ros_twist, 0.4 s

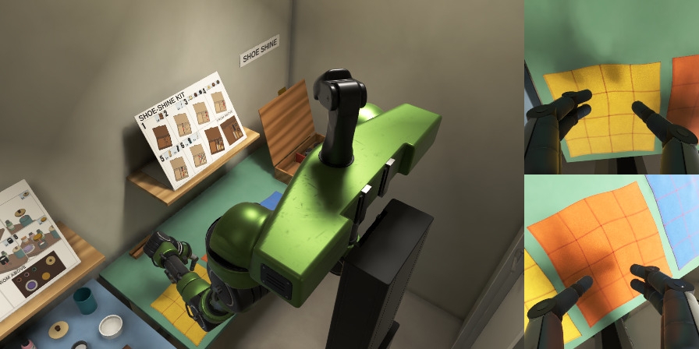R 468 -189 929, 13 -27 -95, -37 -91 21, 51, tips 0 -35 145, 12 34 147, -12 34 147. L 564 32 926, 2 -1 -100, -20 -98 0, 56, tips 0 37 145, 12 -35 146, -12 -36 147. Base. Camera -249 594 2240, 47 -59 -66, -78 -62 0

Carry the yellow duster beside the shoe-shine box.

right_twist: {linear: {x: -0.040, y: 0.231, z: -0.032}, angular: {x: 0.24, y: 0.13, z: 0.35}}
right_gripper: {position: 0.050}
right_thumb: {thumb_x: 0.000, thumb_y: 0.000, thumb_z: 0.000}
right_index: {index_x: 0.000, index_y: 0.000, index_z: 0.000}
right_middle: {middle_x: 0.000, middle_y: 0.000, middle_z: 0.000}
left_twist: {linear: {x: 0.023, y: 0.018, z: -0.024}, angular: {x: -0.01, y: 0.02, z: 0.21}}
left_gripper: {position: 0.049}
left_thumb: {thumb_x: 0.000, thumb_y: -0.005, thumb_z: -0.002}
left_index: {index_x: 0.000, index_y: 0.003, index_z: 0.000}
left_middle: {middle_x: 0.000, middle_y: 0.005, middle_z: 0.000}
cmd_vel: {linear: {x: 0.000, y: 0.000}, angular: {z: 0.000}}
